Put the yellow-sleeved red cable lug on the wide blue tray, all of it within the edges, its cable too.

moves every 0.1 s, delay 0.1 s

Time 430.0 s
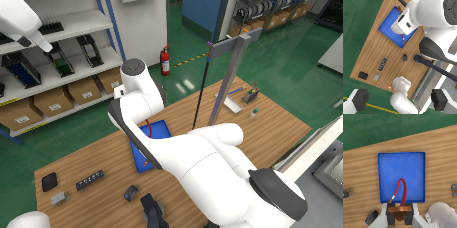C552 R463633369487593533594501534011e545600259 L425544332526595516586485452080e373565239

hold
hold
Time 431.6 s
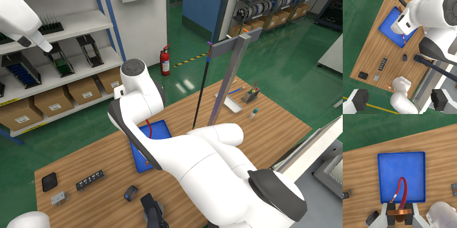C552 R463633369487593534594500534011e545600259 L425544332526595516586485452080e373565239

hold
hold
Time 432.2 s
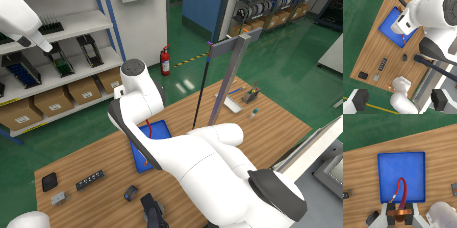C552 R463633369487593534594500534011e545600259 L425544332526595516586485452080e373565239

hold
hold
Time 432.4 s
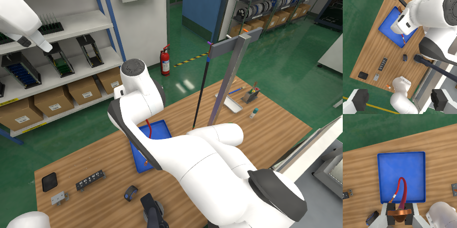C552 R463633369487593534594501534011e545600259 L425544332526595516586485452080e373565239

hold
hold
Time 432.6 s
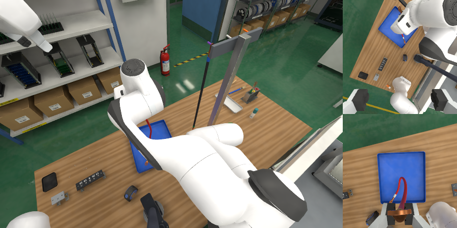C552 R463633369487593534594500534011e545600259 L425544332526595516586485452080e373565239

hold
hold
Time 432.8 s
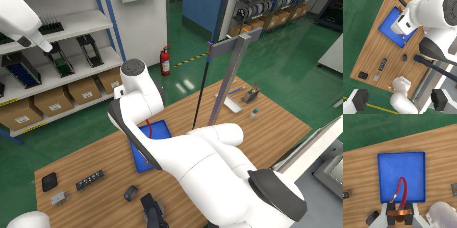C552 R463633369487593534594500534011e545600259 L425544332526595516586485452080e373565239

hold
hold
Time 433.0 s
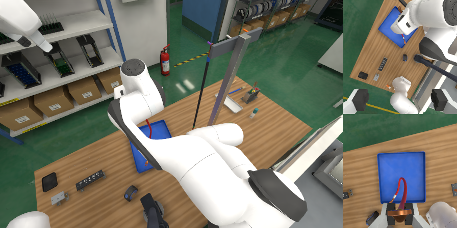C552 R463633369487593534594500534011e545600259 L425544332526595516586485452080e373565239

hold
hold
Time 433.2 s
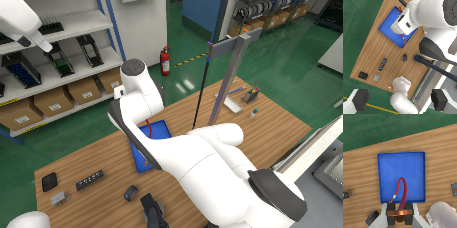C552 R463633369487593534594500534011e545600259 L425544332526595516586485452080e373565239

hold
hold
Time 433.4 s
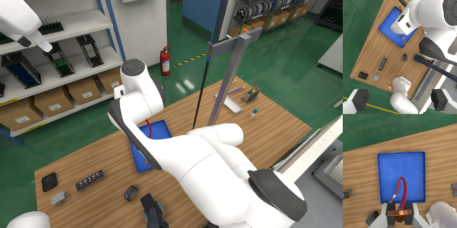C552 R463633369487593534594500534011e545600259 L425544332526595516586485452080e373565239

hold
hold
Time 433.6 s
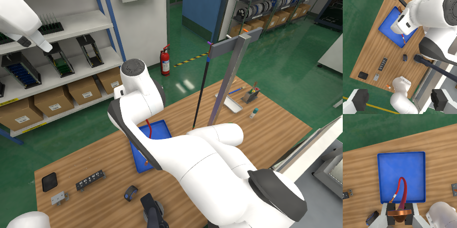C552 R463633369487593534594500534011e545600259 L425544332526595516586485452080e373565239

hold
hold
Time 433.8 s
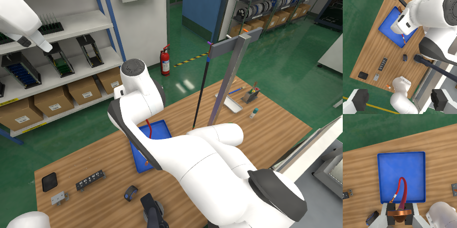C552 R463633369487593534594500534011e545600259 L425544332526595516586485452080e373565239

hold
hold
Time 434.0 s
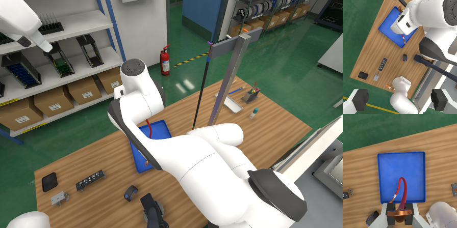C552 R463633369487593534594500534011e545600259 L425544332526595516586485452080e373565239

R498505498497503499500
R495512497494506498500
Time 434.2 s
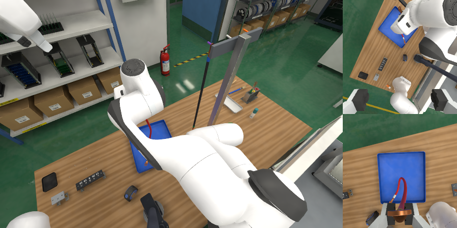C552 R463633369487593534594500534011e545600259 L425544332526595516586485452080e373565239

R492522497491507497500e484489508
R488530495488508497500e480484513
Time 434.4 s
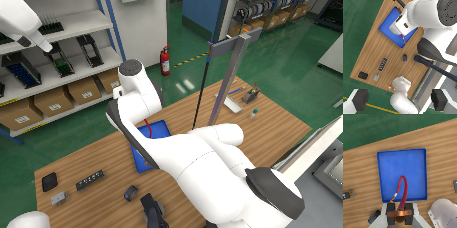C552 R462635368490595530596500529011e543599260 L425544332526595516586485452080e373565239

R485535495486506497500e478477520
R483539496484501497500e477472527
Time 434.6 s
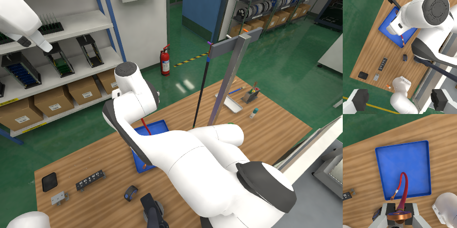C552 R459642367495597523597500523011e539596263 L425544332526595516586485452080e373565239

R482540498485495497500
R483538499487491497500
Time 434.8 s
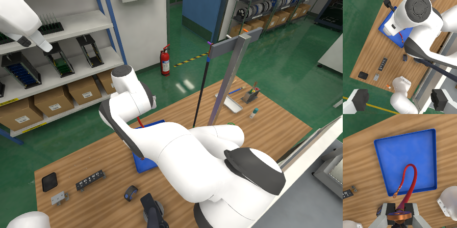C552 R455651366498599511598500521011e533590269 L425543332526595516586485452080e373565240

R484534500489489498500
R487531502490487498500
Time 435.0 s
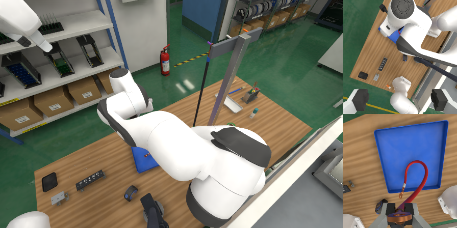C552 R452659366501600501596499528011e528583277 L425544332526595516586485452080e373565239

R489528503492485498500e481483536
R490527503493485498500e482487534
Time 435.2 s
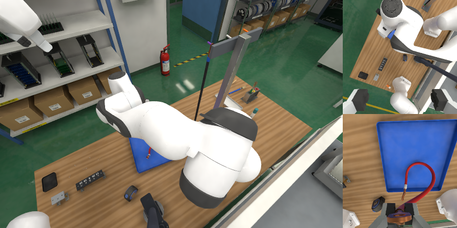C552 R448666366504600493593499538011e524577286 L425543332526595516586485452080e373565239

R491526504494485498500e483489534
R492525505495485498500
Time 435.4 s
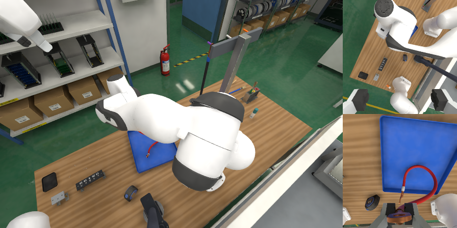C552 R446672367507599488587499549011e519575294 L425543332526595516586485452080e373565240

R493524504495485497500
R494523504496485497500
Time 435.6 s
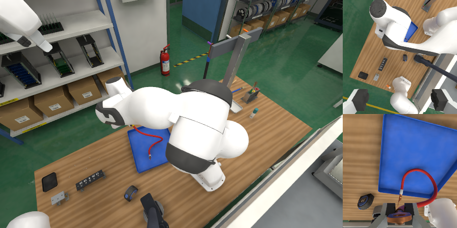C552 R444678368511598485581499559011e515573301 L425544332526595516586485452080e373565239

R494524505496485498500
R495525505496484498500
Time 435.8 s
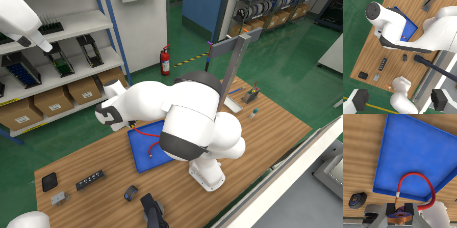C552 R443683369517597483573499568011e511573308 L425544332526595516586485452080e373565239

R497525506497484497500
R498527506497485496500
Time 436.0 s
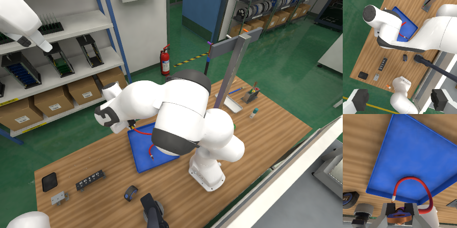C552 R442689370521596482564500577011e505575311 L425544332526595516586485452080e373565239

R499529507497485496500
R500530507497485495500
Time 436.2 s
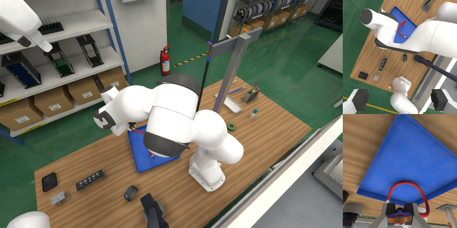C552 R441694371527595483554500584011e499579311 L425544332526595516586485452080e373565239

R501533507498485495500
R502535508498486495500
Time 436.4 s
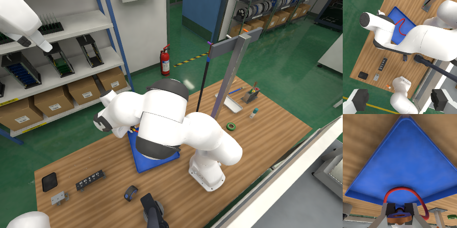C552 R441701373533593484543500590011e493584311 L425544332526595516586485452080e373565239

R504535508498488495500
R505533507498490495500
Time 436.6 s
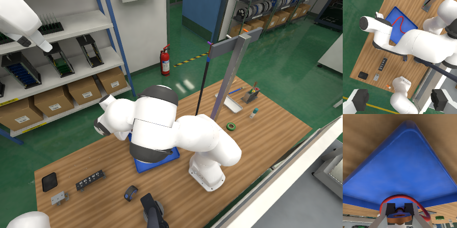C552 R441709374539591487532500595011e487590311 L425544332526595516586485452080e373565239

R505528505499492495500
R505523505500494496500
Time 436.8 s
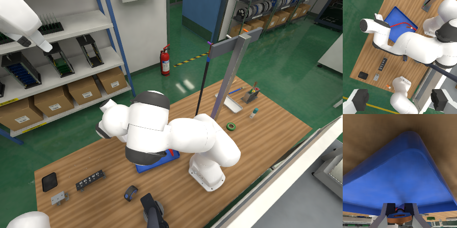C552 R442716376544589489524501597011e482595311 L425544332526595516586485452080e373565239

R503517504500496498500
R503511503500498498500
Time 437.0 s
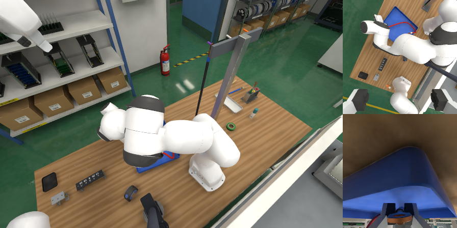C552 R443722377548587491519500598011e479600311 L425544332526595516586485452080e373565239

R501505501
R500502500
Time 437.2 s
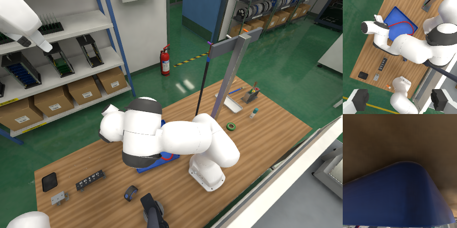C552 R444724377549587491518500598011e477602312 L425544332526595516586485452080e373565239

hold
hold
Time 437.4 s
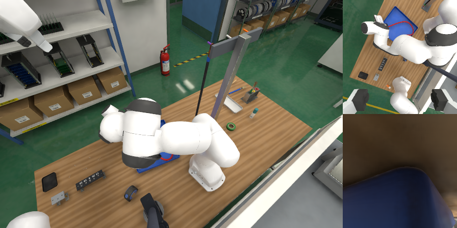C552 R444725377549586491517500598011e477602312 L425544332526595516586485452080e373565239

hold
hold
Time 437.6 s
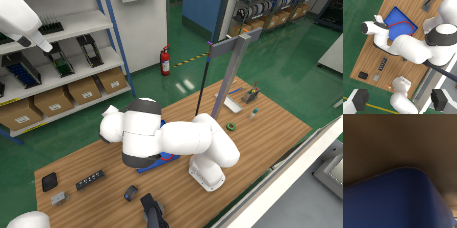C552 R444725377549587491517500598011e477602312 L425544332526595516586485452080e373565239

hold
hold
hold
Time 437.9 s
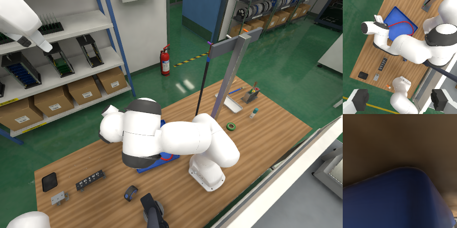C552 R444725377549587491517500598011e477602312 L425544332526595516586485452080e373565239

R500500500500500500510
R500500500500500500505
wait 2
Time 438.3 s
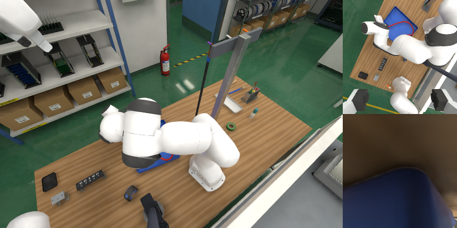C552 R444725377549586491518500598014e477603312 L425544332526595516586485452080e373565239

R500500500500500500503
R500499500
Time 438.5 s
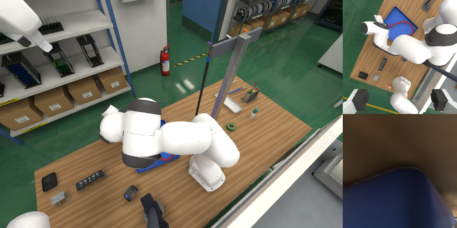C552 R444725377549587491517500598016e477602312 L425544332526595516586485452080e373565239

R500497500500500500506
R500494500
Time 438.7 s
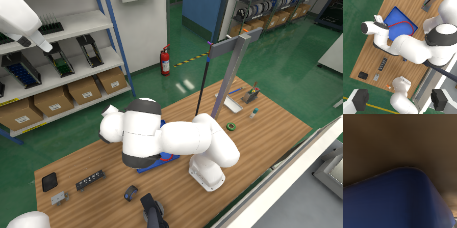C552 R444725377549586491517500598019e477602312 L425544332526595516586485452080e373565239

R501489500500500500504
R503482498
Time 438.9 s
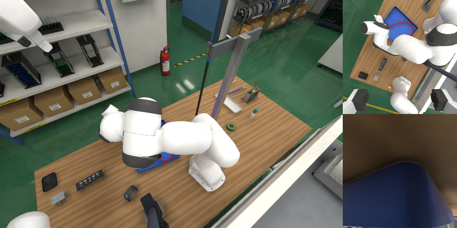C552 R444723378549587491518500598022e478602311 L425544332526595516586485452080e373565239

R505474496500499499504e514480499
R510465494499500497500
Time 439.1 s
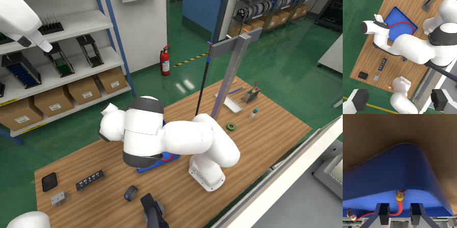C552 R444720377549587491518500598026e480599311 L425544332526595516586485452080e373565239

R513459491499500496510
R515455490499500496500
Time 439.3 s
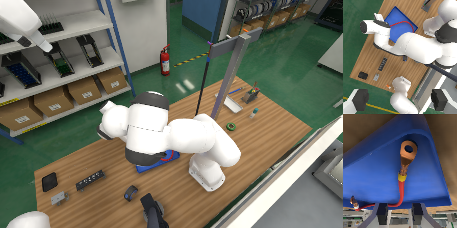C552 R446712376551586491517500598030e484593311 L425544332526595516586485452080e373565239

R516454490499500495512
R516454490500500495500
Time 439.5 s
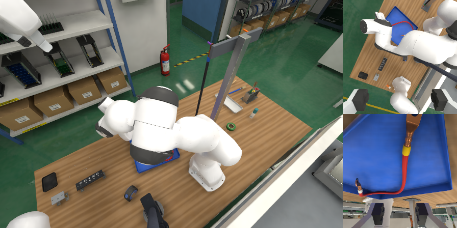C552 R450702374553585490517500599040e490586310 L425544332526595516586485452080e373565240

R514457490499500495508
R513462492499500496500
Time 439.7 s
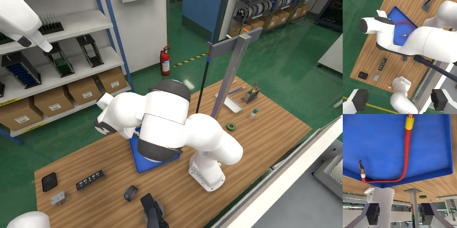C552 R453692371555583491517500598052e498580309 L425544332526595516586485452080e373565239

R511469494500500496500
R508477495e517489507
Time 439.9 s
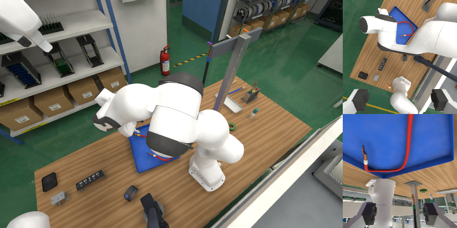C552 R456683370556582490517500598060e505575311 L425544332526595516586485452080e373565239

R505486497499500497500
R502494499
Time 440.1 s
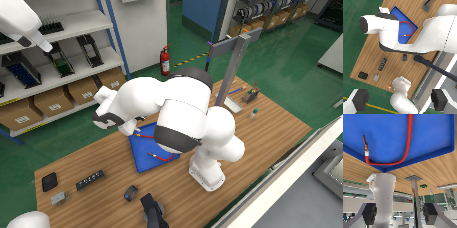C552 R458678369558581490518500598060e509572312 L425544332526595516586485452080e373565240

R500498499
hold
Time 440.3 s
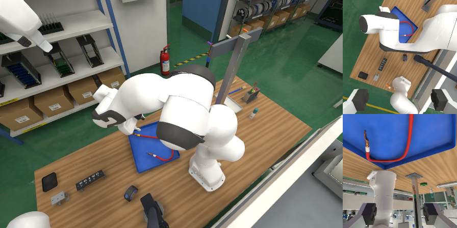C552 R458676368559580489517500598060e510572313 L425544332526595516586485452080e373565239

hold
hold
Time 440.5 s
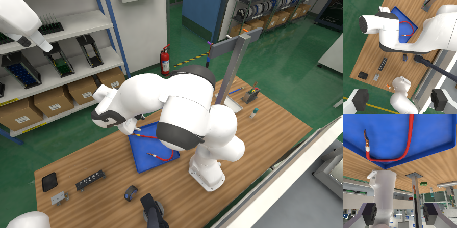C552 R458676368559580489517500598060e510572313 L425544332526595516586485452080e373565239

hold
hold
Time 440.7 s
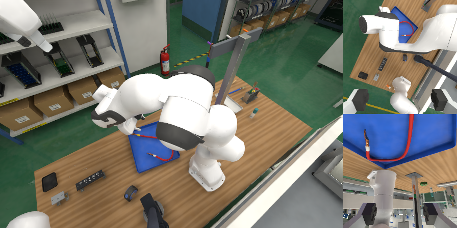C552 R459676368559580489517500598060e510572313 L425544332526595516586485452080e373565239

hold
hold
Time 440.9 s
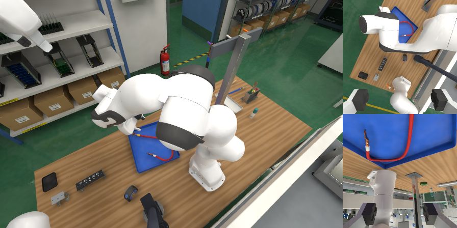C552 R459676368559580489517500598060e510572313 L425544332526595516586485452080e373565239

hold
hold
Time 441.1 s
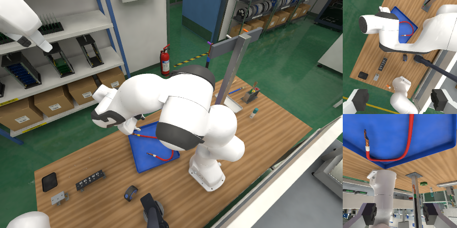C552 R459676368559580489517500598060e510572313 L425544332526595516586485452080e373565239

done
